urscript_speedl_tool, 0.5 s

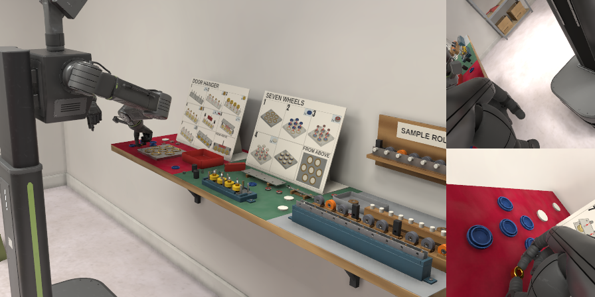R -352 630 2310, 0 100 0, 49 0 87, 4, tips 15 26 90, 16 49 91, 6 36 57, -8 34 51, -18 33 46. L -587 563 2385, 0 100 0, -47 0 88, 18, tips 13 -18 104, 13 -61 106, 6 -37 62, -8 -34 55, -18 -33 50. Base. Camera 640, 0 27 96, 100 -1 0

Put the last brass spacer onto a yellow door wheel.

speedl(in_tool([-0.172, -0.082, -0.056, -0.01, 0.00, 0.24]), a=5) # right
rq_move(253) # right
set_thumb([0.000, 0.000, 0.000]) # right
set_index([0.000, -0.004, 0.000]) # right
set_middle([0.000, 0.000, 0.000]) # right
set_ring([0.000, 0.000, 0.000]) # right
set_little([0.000, 0.000, 0.000]) # right
speedl(in_tool([0.000, -0.001, 0.000, 0.00, 0.00, 0.00]), a=5) # left
rq_move(199) # left
set_thumb([0.000, 0.000, 0.000]) # left
set_index([0.000, 0.000, 0.000]) # left
set_middle([0.000, 0.000, 0.000]) # left
set_ring([0.000, 0.000, 0.000]) # left
set_little([0.000, 0.000, 0.000]) # left
set_base([0.000, 0.000, 0.000])
